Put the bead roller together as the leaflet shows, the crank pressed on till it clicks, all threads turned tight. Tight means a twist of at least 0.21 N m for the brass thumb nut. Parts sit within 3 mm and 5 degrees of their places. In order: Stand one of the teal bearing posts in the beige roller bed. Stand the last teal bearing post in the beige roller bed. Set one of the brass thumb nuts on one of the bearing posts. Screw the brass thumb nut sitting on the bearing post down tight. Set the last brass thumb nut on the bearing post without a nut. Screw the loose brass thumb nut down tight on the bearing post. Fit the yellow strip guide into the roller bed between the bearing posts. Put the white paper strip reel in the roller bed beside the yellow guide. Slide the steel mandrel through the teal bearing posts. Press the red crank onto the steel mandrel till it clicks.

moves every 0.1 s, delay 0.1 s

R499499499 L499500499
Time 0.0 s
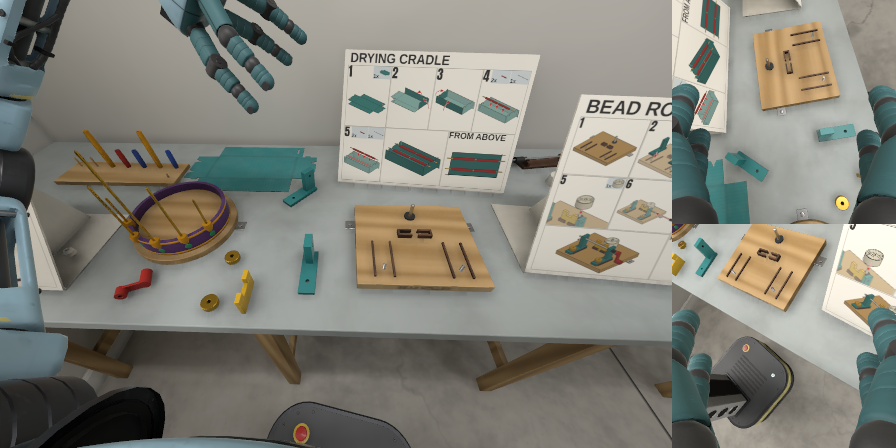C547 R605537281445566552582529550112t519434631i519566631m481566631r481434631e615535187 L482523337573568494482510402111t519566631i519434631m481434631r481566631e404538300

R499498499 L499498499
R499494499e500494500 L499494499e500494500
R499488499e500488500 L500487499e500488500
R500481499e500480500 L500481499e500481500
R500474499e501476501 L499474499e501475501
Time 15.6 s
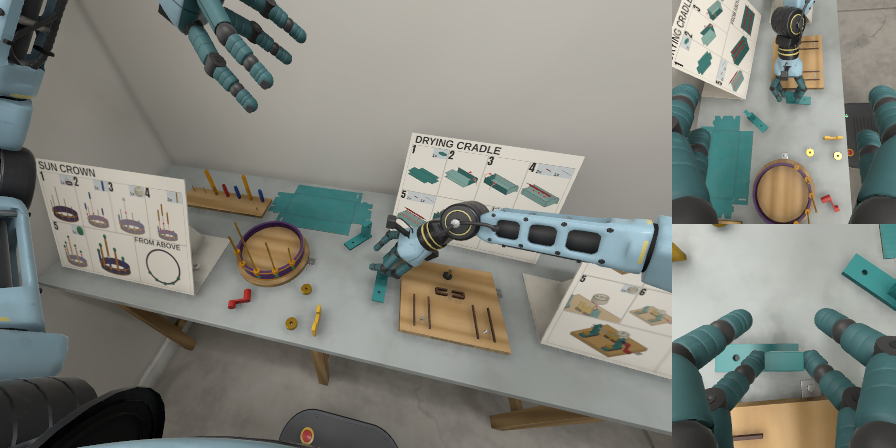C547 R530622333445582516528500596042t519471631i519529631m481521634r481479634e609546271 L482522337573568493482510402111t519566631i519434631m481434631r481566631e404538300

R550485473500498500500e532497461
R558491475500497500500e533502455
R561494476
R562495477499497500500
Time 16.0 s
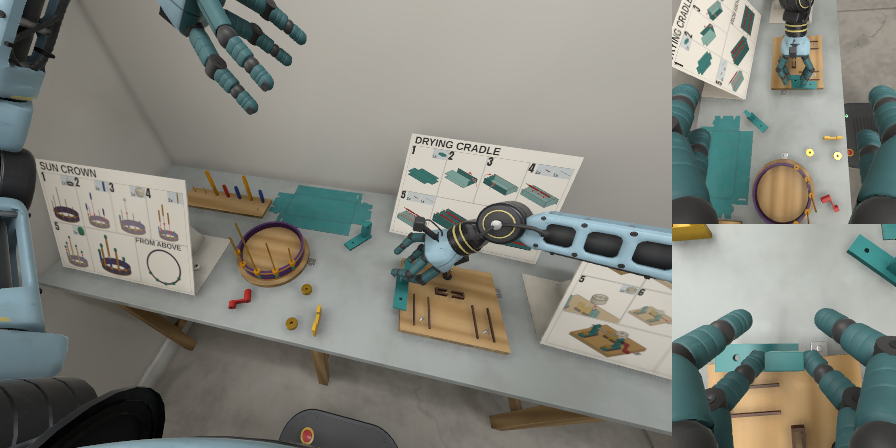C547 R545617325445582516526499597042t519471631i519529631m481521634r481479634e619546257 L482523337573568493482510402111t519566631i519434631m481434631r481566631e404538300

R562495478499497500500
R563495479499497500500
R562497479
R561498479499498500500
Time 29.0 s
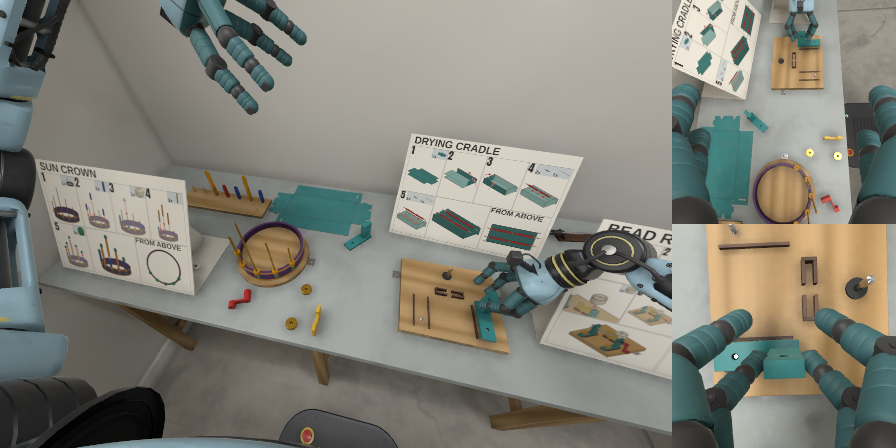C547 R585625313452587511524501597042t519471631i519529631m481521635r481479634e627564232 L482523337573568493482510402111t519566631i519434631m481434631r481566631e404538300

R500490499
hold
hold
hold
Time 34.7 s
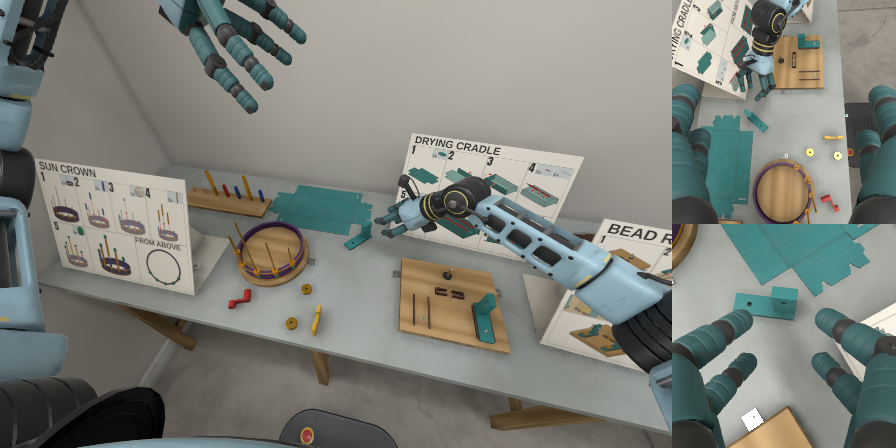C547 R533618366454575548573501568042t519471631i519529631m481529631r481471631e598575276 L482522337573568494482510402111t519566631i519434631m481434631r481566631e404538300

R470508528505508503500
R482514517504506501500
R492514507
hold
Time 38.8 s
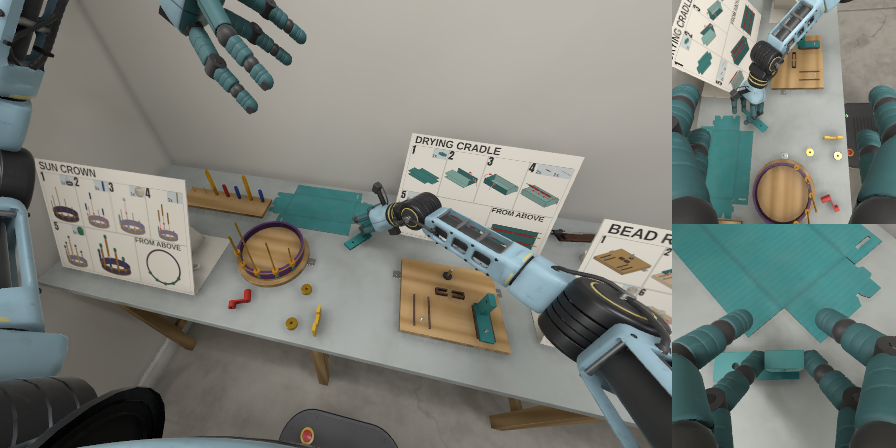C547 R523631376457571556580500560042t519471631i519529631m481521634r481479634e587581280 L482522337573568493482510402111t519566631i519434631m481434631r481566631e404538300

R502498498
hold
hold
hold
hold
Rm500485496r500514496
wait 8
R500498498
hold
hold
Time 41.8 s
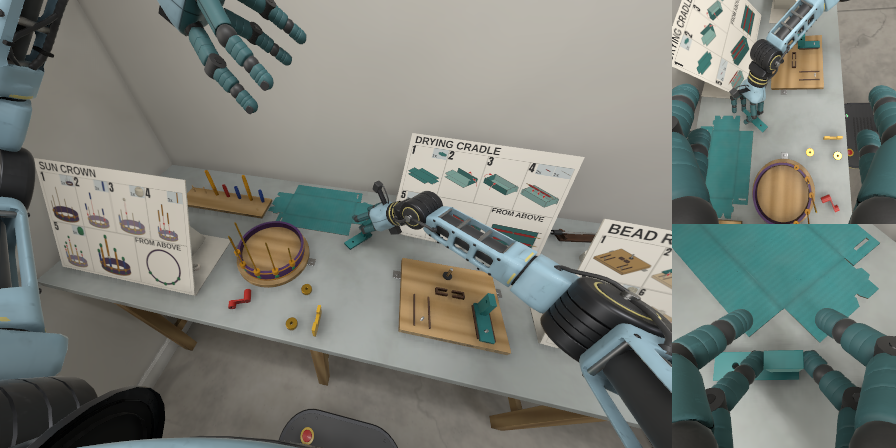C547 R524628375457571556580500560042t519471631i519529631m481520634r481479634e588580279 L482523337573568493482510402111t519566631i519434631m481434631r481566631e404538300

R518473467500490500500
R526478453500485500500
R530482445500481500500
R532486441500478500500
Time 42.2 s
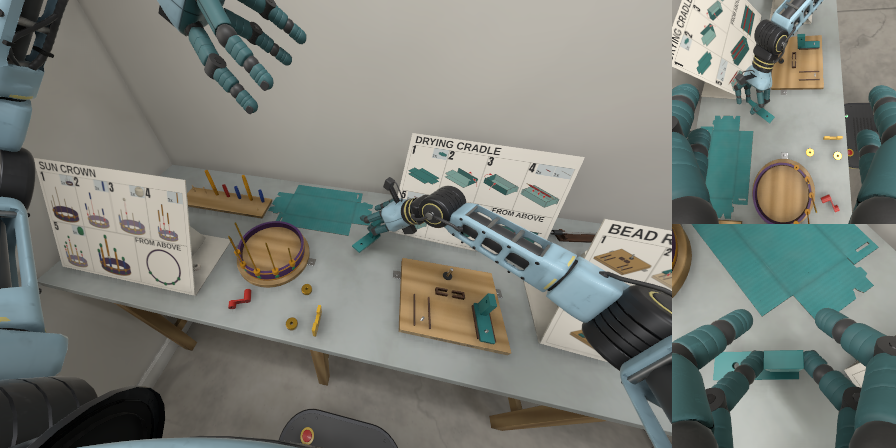C547 R530621363450571551571500570042t519471631i519529631m481520634r481479634e602577272 L482522337573568493482510402111t519566631i519434631m481434631r481566631e404538300

R532488439500475500500
R532489439499474501500
R532489440499474501500
R532491440499475501500
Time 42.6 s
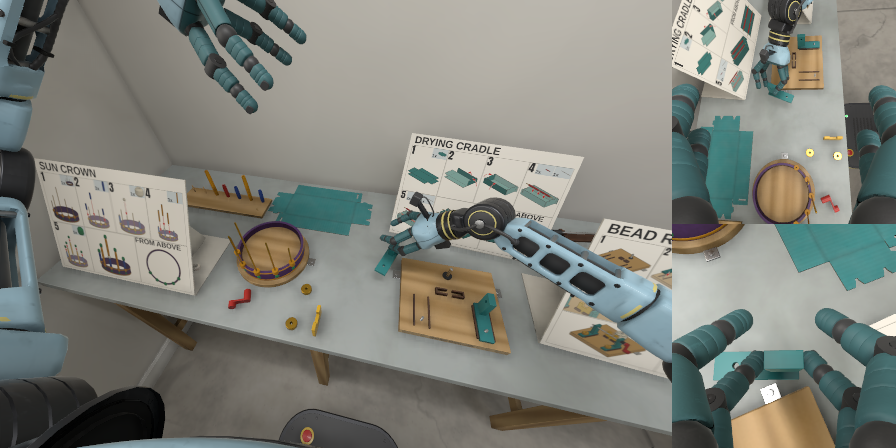C547 R540617344439571536550499586042t519471631i519529631m481520634r481479634e615576259 L482522337573568493482510402111t519566631i519434631m481434631r481566631e404538300

R531492440499476500500
R529494443499478500500
R526497449500482500500
R519505462500487501500
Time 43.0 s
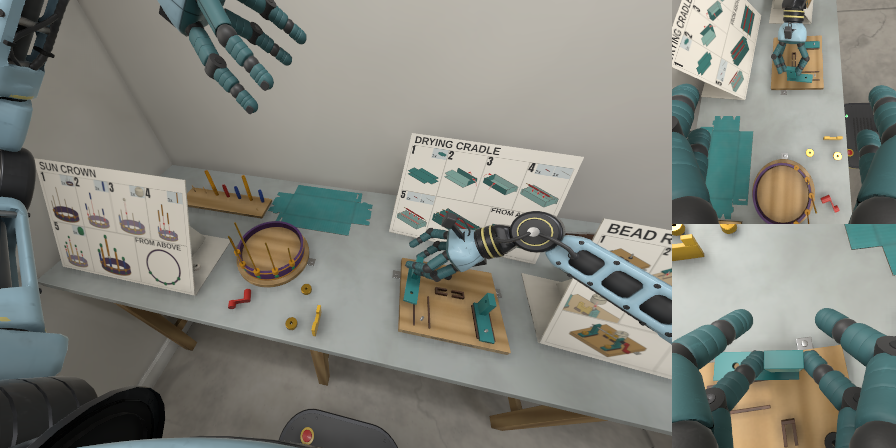C547 R549615327433571522531499595042t519471631i519529631m481520634r481479634e621573249 L482522337573568493482510402111t519566631i519434631m481434631r481566631e404538300

R512513476499491501500
R506513488
R502508495499497500500
R500503498
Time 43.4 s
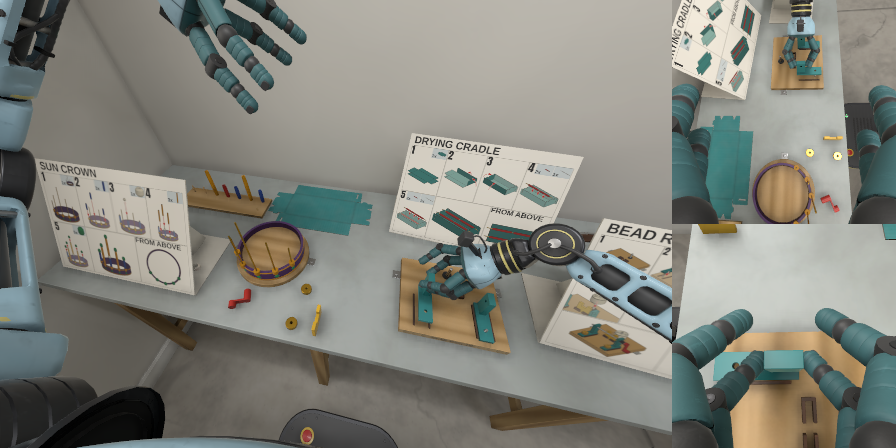C547 R553618320430570515521500598042t519471631i519529631m481520634r481479634e623573242 L482523337573568493482510402111t519566631i519434631m481434631r481566631e404538300

hold
hold
hold
hold
hold
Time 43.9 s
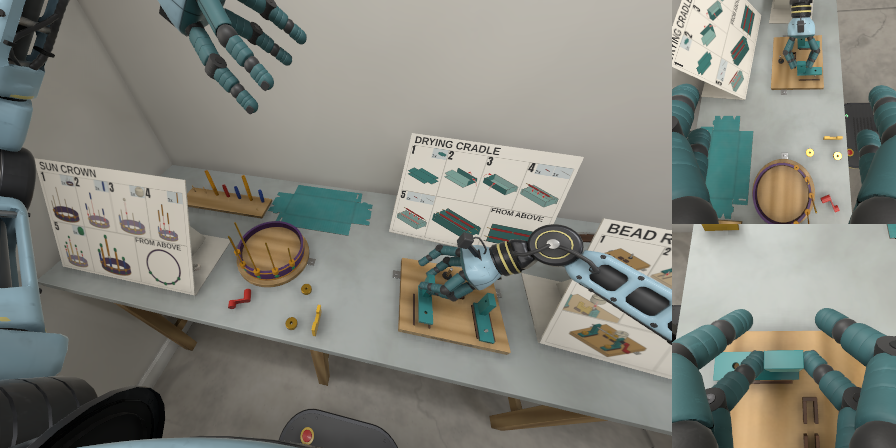C547 R553619320431570515521500598042t519471631i519529631m481520634r481479634e623573242 L482522337573568494482510402111t519566631i519434631m481434631r481566631e404538300

R500500500
hold
hold
R499500499
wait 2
R500502499
R500504499499500500500
R500506499
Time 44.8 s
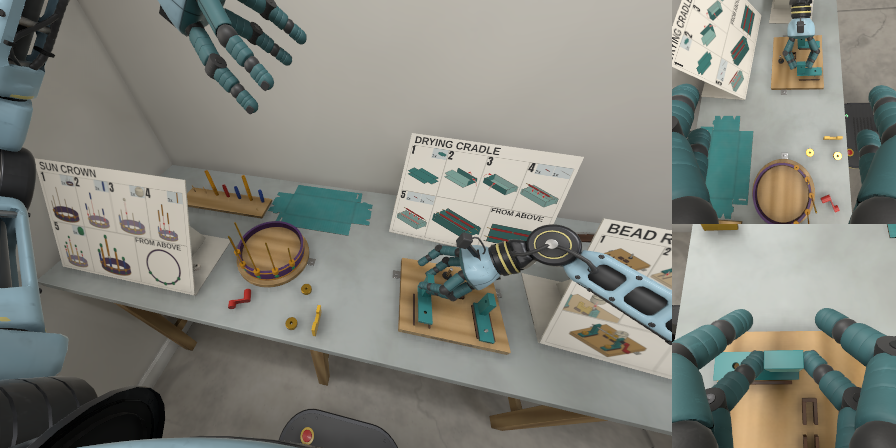C547 R553619320431570515521500598042t519471631i519529631m481520634r481479634e623573242 L482522337573568494482510402111t519566631i519434631m481434631r481566631e404538300

R500506499499501500500
R500506499499501500500
R500505499
R500504499
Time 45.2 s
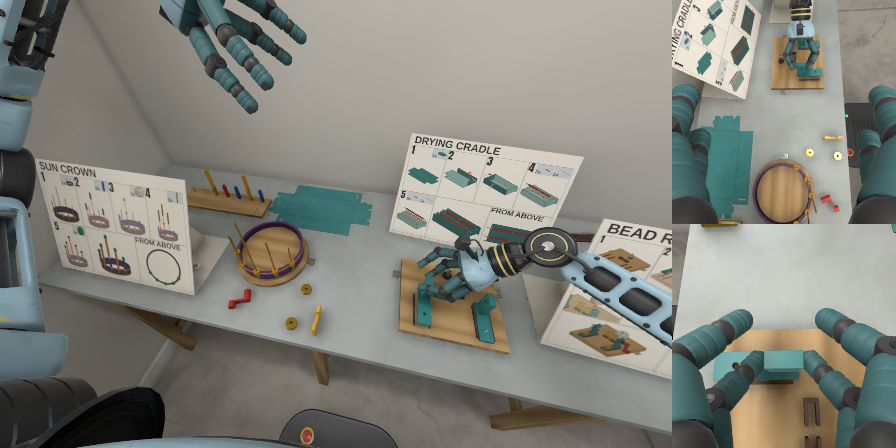C547 R553622320431571514522501598042t519471631i519529631m481520634r481479634e623574243 L482522337573568494482510402111t519566631i519434631m481434631r481566631e404538300

hold
R499501499
hold
R500501499
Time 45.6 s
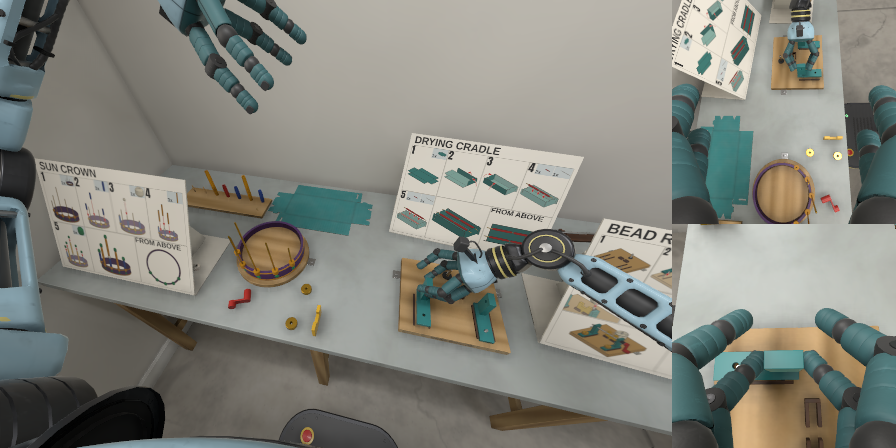C547 R553623320431571514522502598042t519471631i519529631m481520634r481479634e623574243 L482522337573568494482510402111t519566631i519434631m481434631r481566631e404538300

R501502499
R499504499499500497500
R497506500499500494500
R495507500499500493500
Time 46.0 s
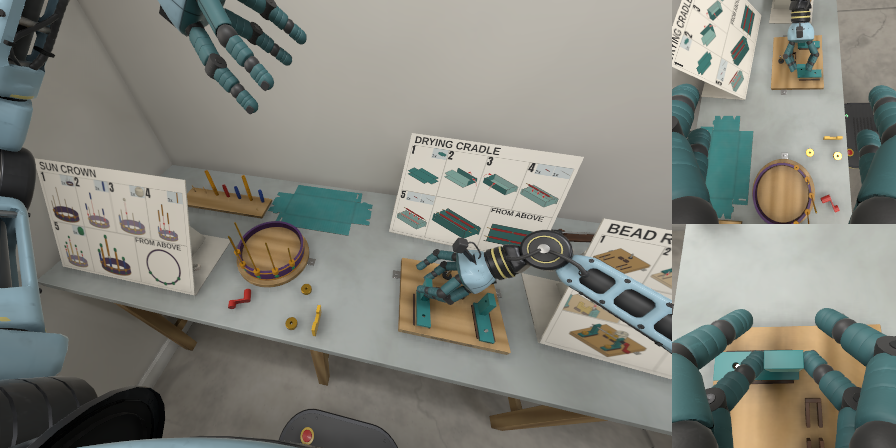C547 R553624320432572514522502598042t519471631i519529631m481520634r481479634e622574244 L482522337573568494482510402111t519566631i519434631m481434631r481566631e404538300

R495506501499500493500
R496504500
R497502499
R499501499501500501500e500498501
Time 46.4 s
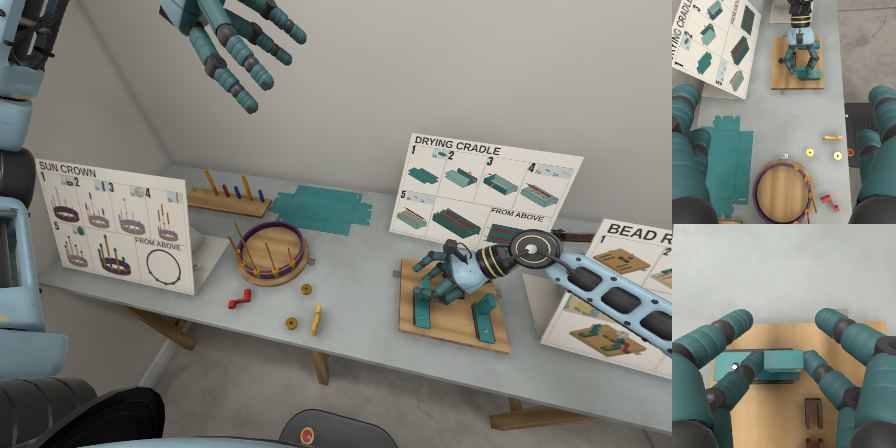C547 R551626320437576513522502598042t519471631i519529631m481520634r481479634e622575245 L482522337573568494482510402111t519566631i519434631m481434631r481566631e404538300

R502501498501500504500
R505502498501500507500
R506503498501500507500
R505503498501500505500
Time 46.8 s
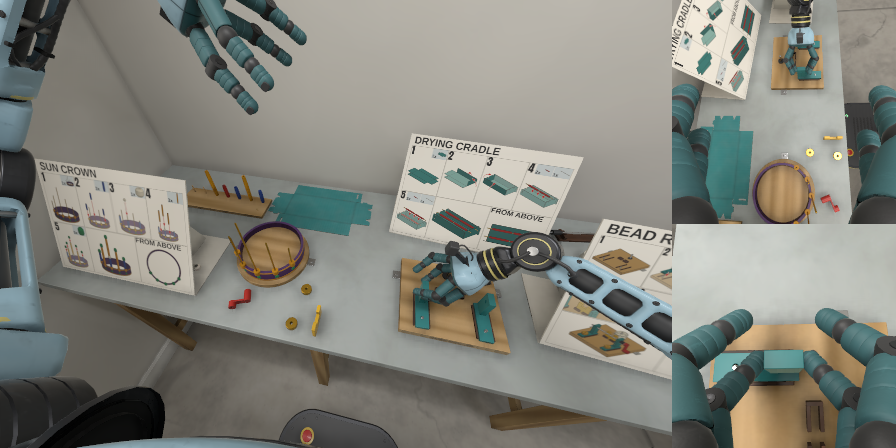C547 R552627320433573513522502598042t519471631i519529631m481520634r481479634e622575245 L482523337573568494482510402111t519566631i519434631m481434631r481566631e404538300

R502502499501500503500
R500500499
hold
hold
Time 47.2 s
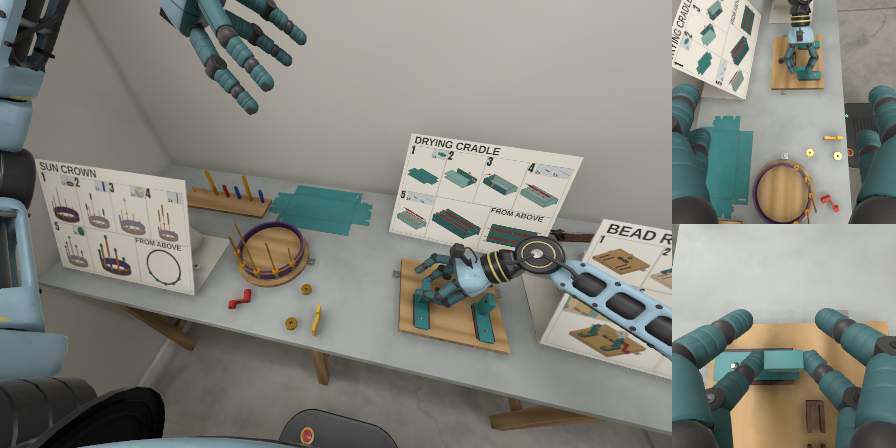C547 R553627320431571514521502598042t519471631i519529631m481520634r481479634e622575243 L482523337573568494482510402111t519566631i519434631m481434631r481566631e404538300

hold
Rm500493498r500508498
Rm500499500r500499500
R500499499t500498500i500502500m500502500r500498500
Rt500495500i500505500m500504499r500496499
R500498499t500497500i500503500m500505499r500496499
R500496499t500501500i500499500
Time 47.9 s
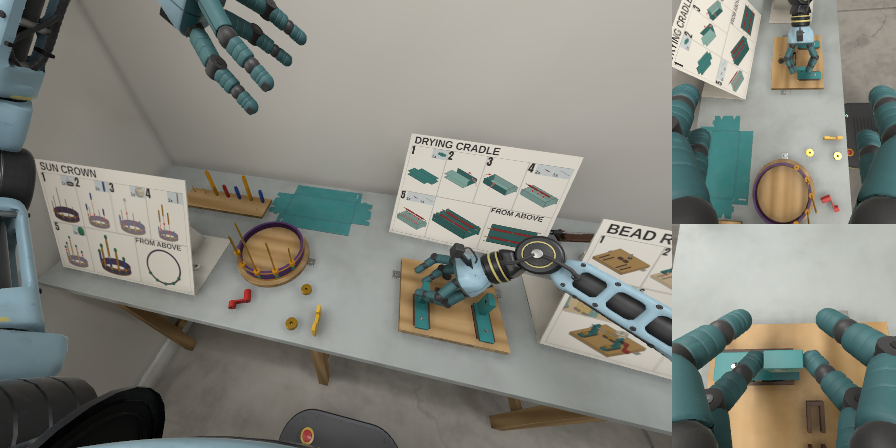C547 R553627320431571514521502598046t519469631i519531631m481523634r481476634e622575243 L482523337573568494482510402111t519566631i519434631m481434631r481566631e404538300

R499489499t500503500m500509498r500491498
R496484499m500506498r500494498
R482487501500501500500m500504498r500496498
R466495502501503500500m500500499r500500499
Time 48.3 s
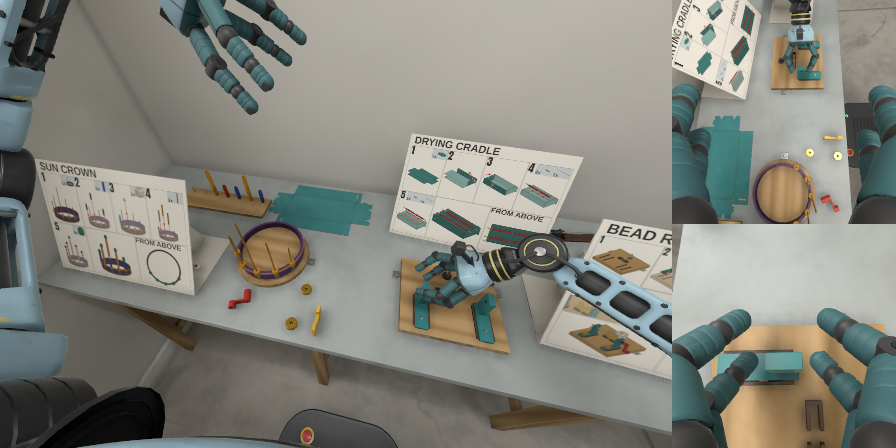C547 R552625320431571514521502598043t519470631i519530631m481530632r481470632e622574243 L482523337573568493482510402111t519566631i519434631m481434631r481566631e404538300

R451504503501505500500
R443510502501506500500r500501500
R440514502501506500500m500499500r500501500
R439516502501507500500
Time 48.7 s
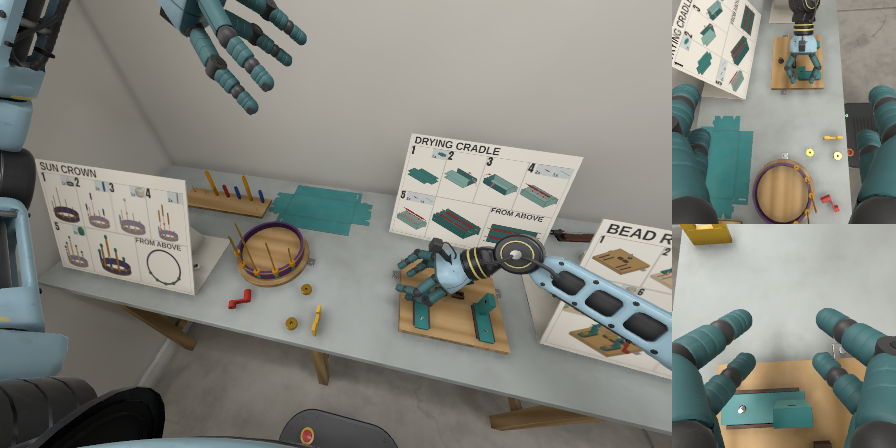C547 R537625321432571518526501596043t519471631i519530631m481530631r481470631e618578250 L482523337573568494482510402111t519566631i519434631m481434631r481566631e404538300

R440516502501507500500
R441516502501507500500e473516530
R445515502501506500500
R451514502501505500500
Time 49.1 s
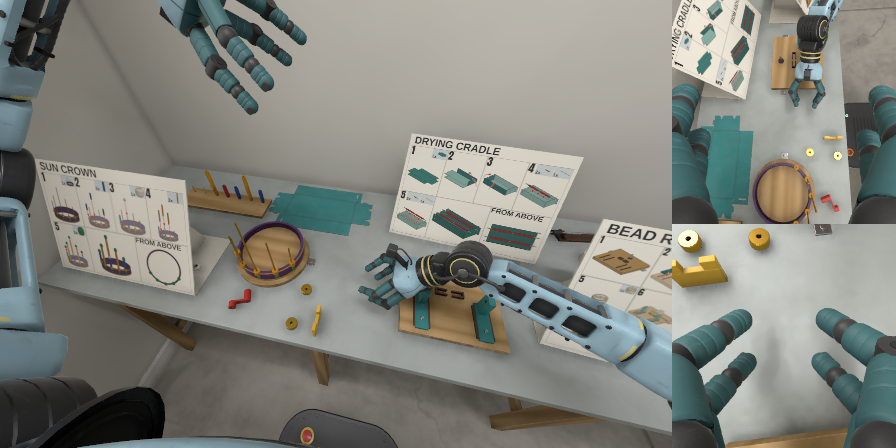C547 R518631322433571523533501594043t519471631i519530631m481529631r481470631e610584260 L482523337573568494482510402111t519566631i519434631m481434631r481566631e404538300

R460511501
R470509501501503500500
R481505500
hold
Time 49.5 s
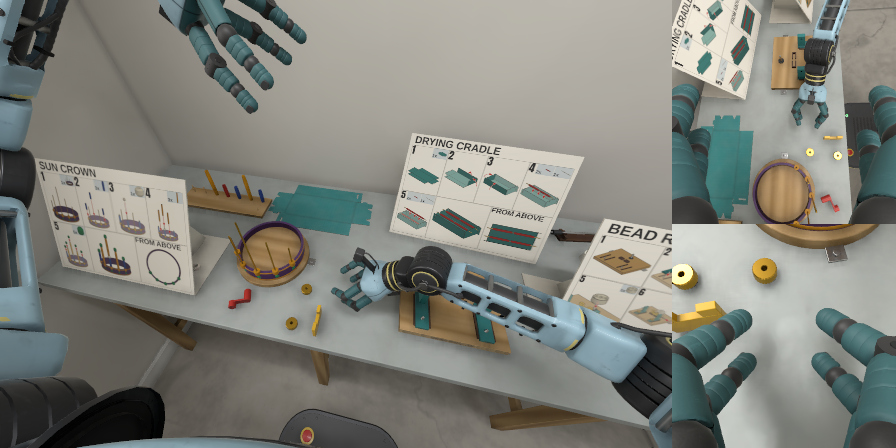C547 R505634323434571526537500593043t519471631i519530631m481529631r481470631e603587265 L482522337573568494482510402111t519566631i519434631m481434631r481566631e404538300

hold
hold
hold
R500498499 L501498499
R500493499e500493500 L501493499e500493500
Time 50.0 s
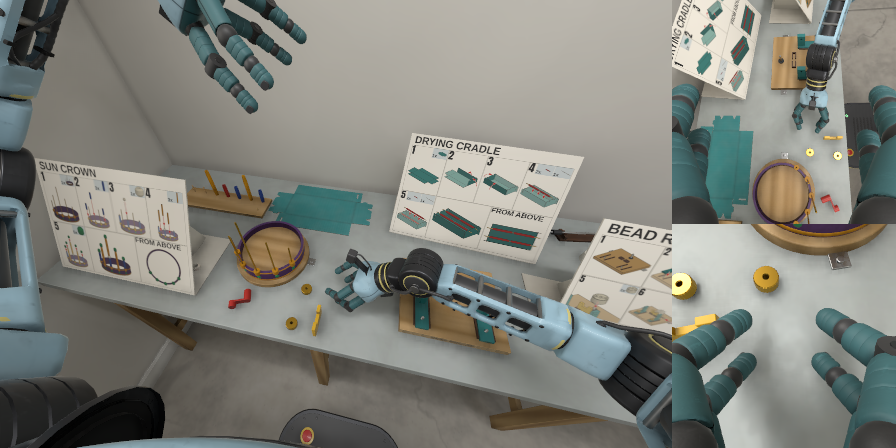C547 R504635323435571527538500593043t519471631i519530631m481529631r481470631e602588265 L482522337573568494482510402111t519566631i519434631m481434631r481566631e404538300

R500486499e500486500 L501486498e500485500
R501477499e500478500 L500477498e500478500
R501470498e500473501 L500470498e502473501
R501466498e501470501 L500466498e504470502
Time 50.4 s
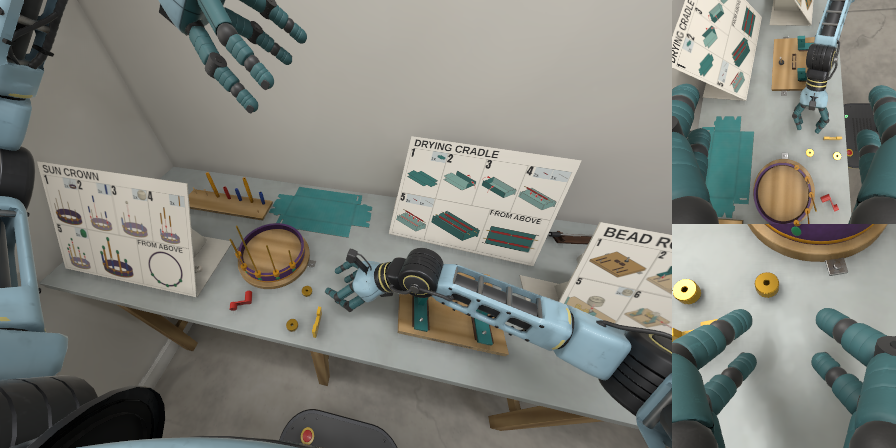C547 R504634323435571527538500593043t519471631i519530631m481529631r481470631e602586265 L482522337573568493482510402111t519566631i519434631m481434631r481566631e404537300

R500468499e500471501 L501468498e503470502
R500471499e499472501 L501470498e502471501
R500472499e499472501 L501472499e501472501
R500473499e499472500 L500472499e501473501
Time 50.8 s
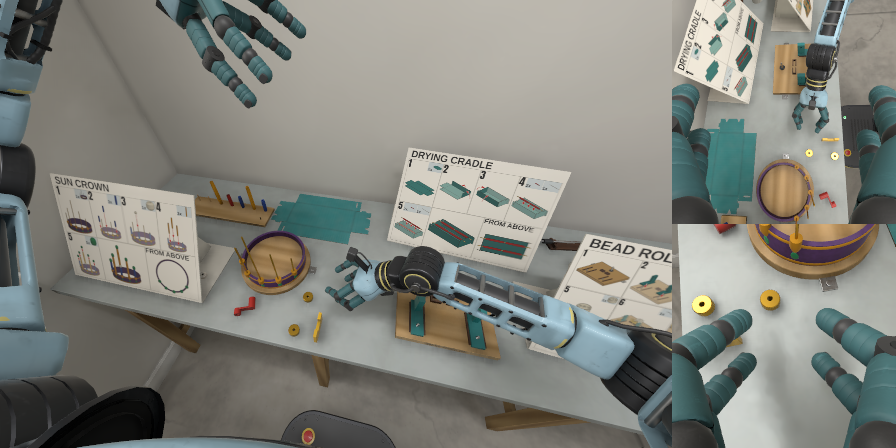C547 R504633323435571527538500593043t519471631i519530631m481529631r481470631e602586265 L482521337573568493482510402111t519566631i519434631m481434631r481566631e405536300

R500470499e500471500 L500470499e501471501
R500470499e500471500 L501470498e501471501
R501470498e500471500 L501471498e501471500
R501471498e500472500 L501472498e501472500
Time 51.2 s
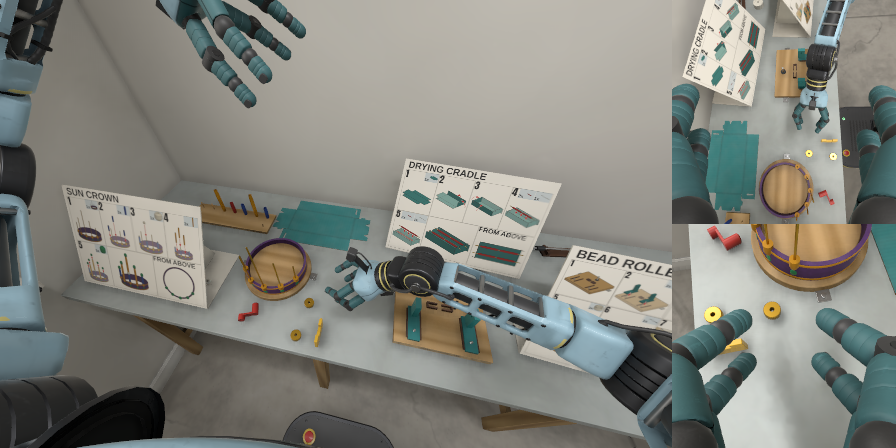C547 R504633323435571527538500593043t519471631i519530631m481529631r481470631e603586265 L482521337573568493482510402111t519566631i519434631m481434631r481566631e405536300

R501473499e500473500 L501473498e500473500
R500478499e498474500 L501477498e499475500
R500485499e498480500 L500484498e498482500
hold
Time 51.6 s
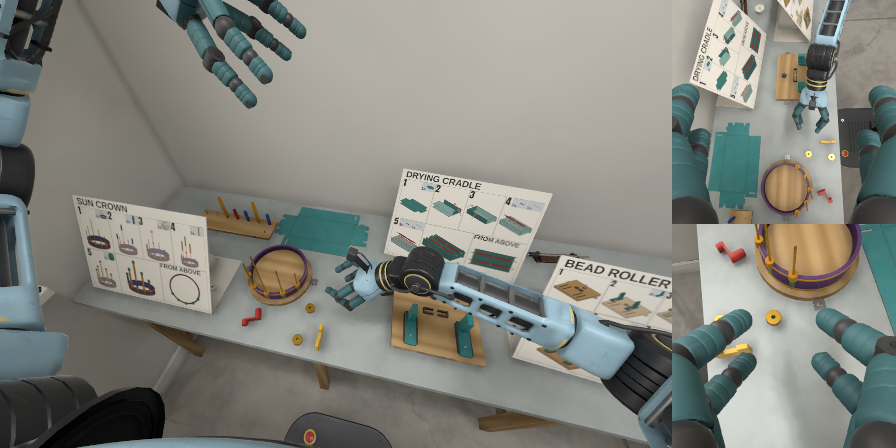C547 R504634323435571527538500593043t519471631i519530631m481529631r481470631e602587265 L482522337573568494482510402111t519566631i519434631m481434631r481566631e404537300

L500497499
hold
hold
hold
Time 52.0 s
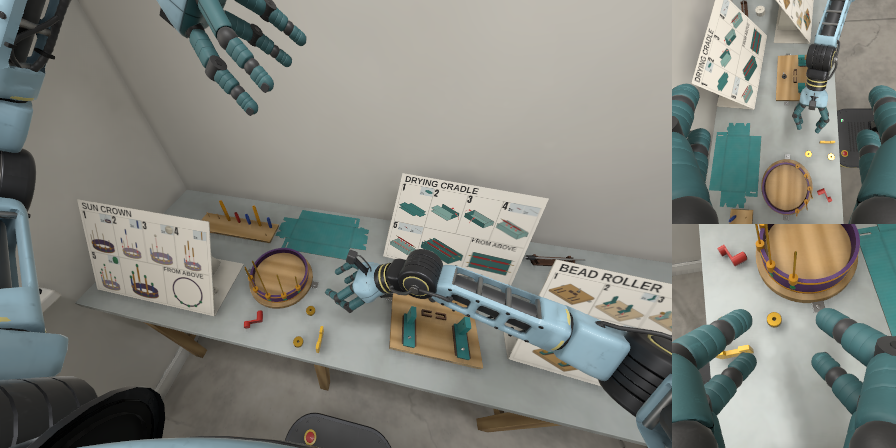C547 R504635323435571527538500593043t519471631i519530631m481529631r481470631e602588265 L482523337573568493482510402111t519566631i519434631m481434631r481566631e404538300

hold
B500501500
B500508500
B500522500
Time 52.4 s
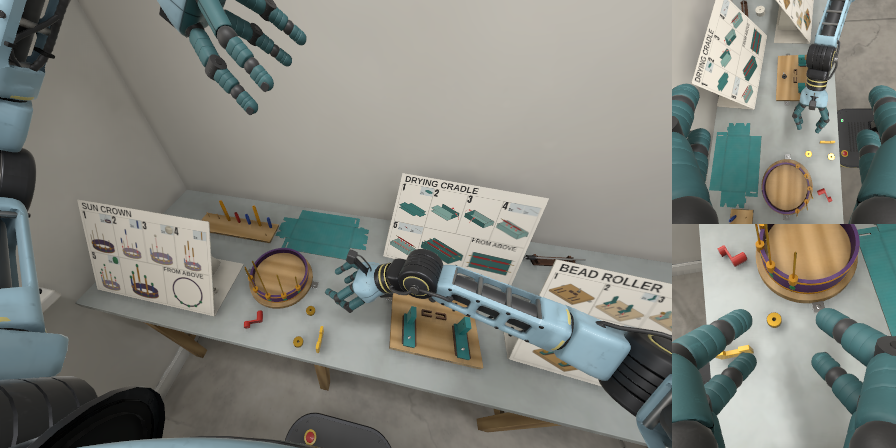C547 R503635323434571527538500593043t519471631i519530631m481529631r481470631e601588265 L482523337573568494482510402111t519566631i519434631m481434631r481566631e403538300

B501535500
B501543500
B501544501
B501538500
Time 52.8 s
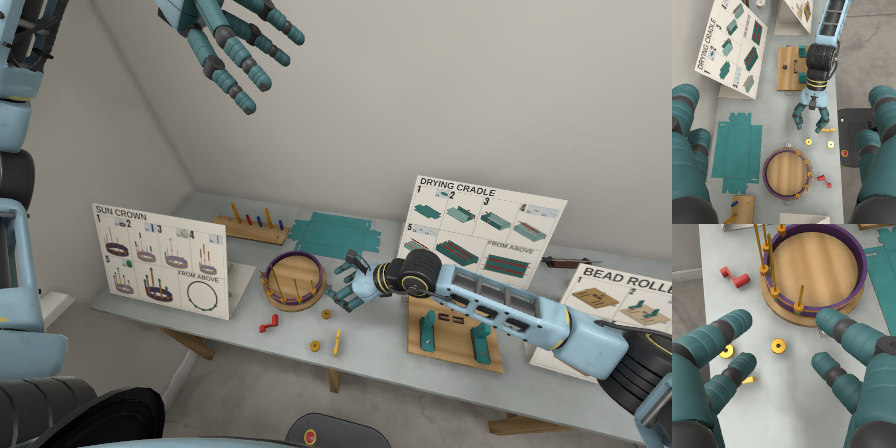C547 R504635323435571527538500593043t519471631i519530631m481529631r481470631e603588265 L482523337574567493482510402111t519566631i519434631m481434631r481566631e405538299

B501526500
hold
hold
hold
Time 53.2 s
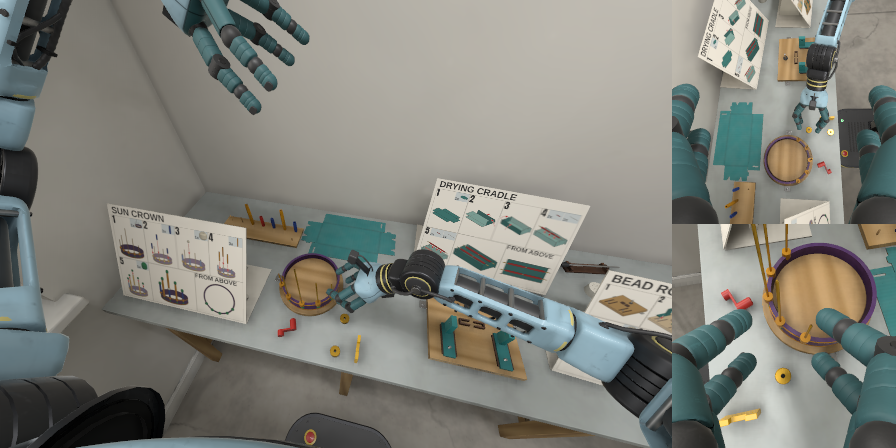C547 R505635323435571527538500593043t519471631i519530631m481529631r481470631e604588264 L483523337573568493482510402111t519566631i519434631m481434631r481566631e406538300

hold
hold
hold
hold
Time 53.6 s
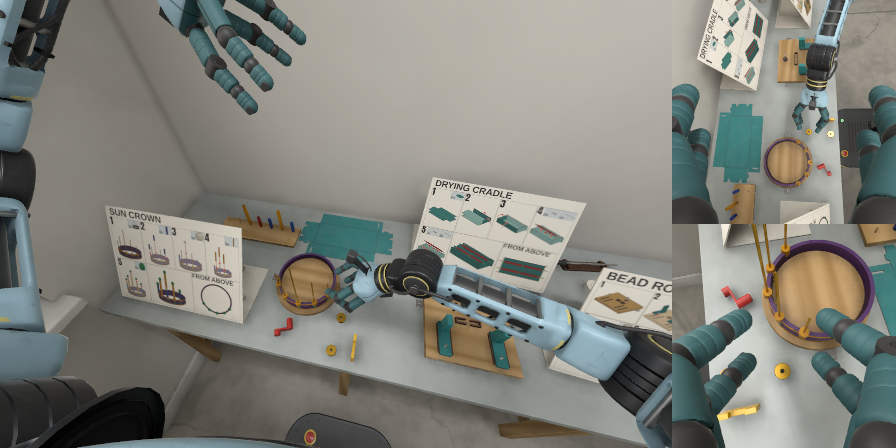C547 R504635323435571527538500593043t519471631i519530631m481529631r481470631e603588265 L482523337573568493482510402111t519566631i519434631m481434631r481566631e405538300

hold
hold
hold
hold
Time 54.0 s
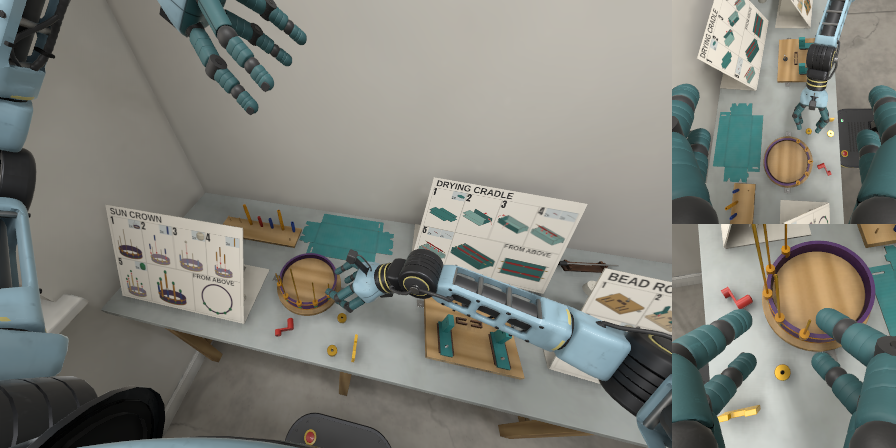C547 R504635323435571527538500593043t519471631i519530631m481529631r481470631e602588265 L482523337573568494482510402111t519566631i519434631m481434631r481566631e404538300

hold
R508503500
R518508502
R525519506
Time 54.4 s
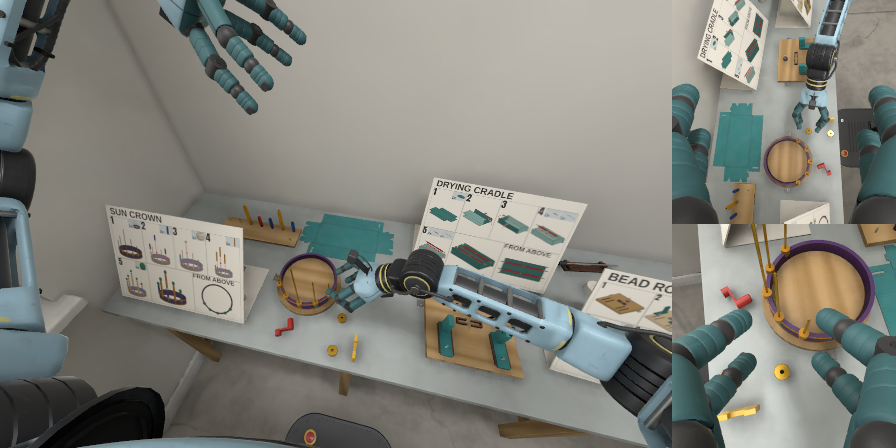C547 R506636323435571527538500593043t519471631i519530631m481529631r481470631e604588264 L482523337573568493482510402111t519566631i519434631m481434631r481566631e405538300

R527530510
R522542512
R515550511
R499550502
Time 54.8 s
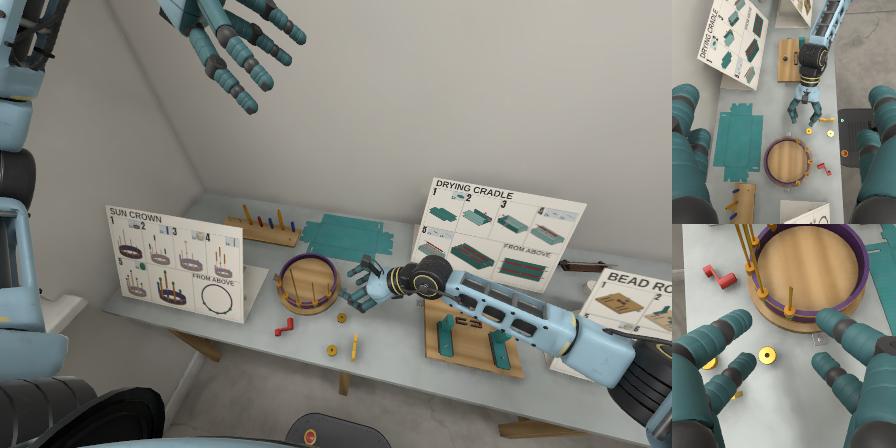C547 R513648327434571526537500593043t519471631i519530631m481529631r481470631e603590262 L482523337573568494482510402111t519566631i519434631m481434631r481566631e404538300

R484545491
R474537483
R472531480
R480526485
